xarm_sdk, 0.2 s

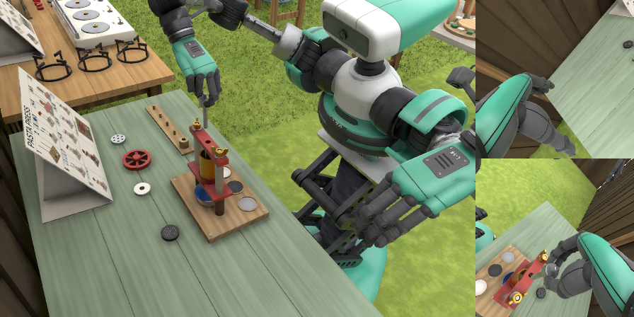R 509 -104 1119, 0 -1 -100, -17 99 -1, 20, tips 15 28 124, 24 63 126, 7 64 125, -10 43 56, -22 41 51. L 459 398 1185, 0 0 -100, -95 30 0, 96, tips 15 12 123, 21 -106 124, 4 -106 125, -13 -107 122, -28 -104 102. Base. Camera 836 561 1592, -40 -63 -67, -86 51 3
right.set_servo_cartesian([509.0, -103.9, 1118.5, -179.6, -0.2, -170.5])
right.set_gripper_position(180)
right.move_thumb(14.8, 28.2, 124.3)
right.move_index(23.8, 62.9, 125.7)
right.move_middle(6.6, 64.2, 125.0)
right.move_ring(-9.7, 42.8, 55.9)
right.move_little(-22.0, 41.5, 50.7)
left.set_servo_cartesian([458.9, 398.0, 1185.1, -180.0, -0.1, -107.6])
left.set_gripper_position(850)
left.move_thumb(15.1, 12.0, 123.1)
left.move_index(21.1, -105.7, 124.2)
left.move_middle(4.0, -106.2, 125.3)
left.move_ring(-12.5, -106.9, 121.5)
left.move_little(-28.1, -104.4, 102.2)
base.move(0.0, 0.0, 0.0)

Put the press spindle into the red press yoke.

right.set_servo_cartesian([510.8, -91.3, 1099.5, -180.1, 0.1, -165.5])
right.set_gripper_position(48)
right.move_thumb(16.8, 44.4, 119.8)
right.move_index(22.2, 53.4, 122.9)
right.move_middle(6.2, 57.9, 122.6)
right.move_ring(-9.8, 42.3, 56.1)
right.move_little(-21.6, 41.3, 50.9)
